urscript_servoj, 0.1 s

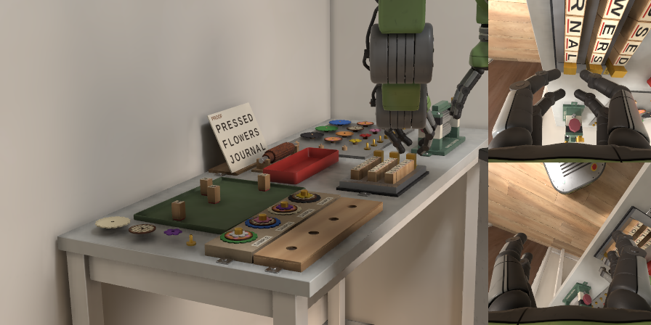R joints -10 -62 96 84 105 165 44, 341 -154 176, 0 0 -100, 34 94 0, 126, tips 18 -74 147, 18 74 147, -18 74 147, -18 -74 147. L joints -29 0 39 71 42 -111 -69, 523 -73 72, 24 -24 -94, 71 71 -1, 28, tips 18 23 146, 18 -21 146, -18 -14 146, -18 16 146. Torso joints 726. Base. Camera -1139 847 497, 93 -28 -24, -30 -95 -3
servoj([-0.1680, -1.0769, 1.6799, 1.4645, 1.8263, 2.8801, 0.7760]) # right
rq_move(0) # right
set_thumb([0.018, -0.074, 0.147]) # right
set_index([0.018, 0.074, 0.147]) # right
set_middle([-0.018, 0.074, 0.147]) # right
set_ring([-0.018, -0.074, 0.147]) # right
servoj([-0.5007, 0.0085, 0.6835, 1.2318, 0.7294, -1.9401, -1.2027]) # left
rq_move(198) # left
set_thumb([0.018, 0.023, 0.146]) # left
set_index([0.018, -0.021, 0.146]) # left
set_middle([-0.018, -0.014, 0.146]) # left
set_ring([-0.018, 0.016, 0.146]) # left
set_torso([0.726])
set_base([0.000, 0.000, 0.0000])

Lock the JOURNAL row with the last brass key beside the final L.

servoj([-0.4950, -0.0027, 0.7369, 1.2417, 0.7722, -2.0166, -1.1624]) # left
rq_move(197) # left
set_thumb([0.018, 0.022, 0.147]) # left
set_index([0.018, -0.023, 0.146]) # left
set_middle([-0.018, -0.022, 0.146]) # left
set_ring([-0.018, 0.023, 0.146]) # left
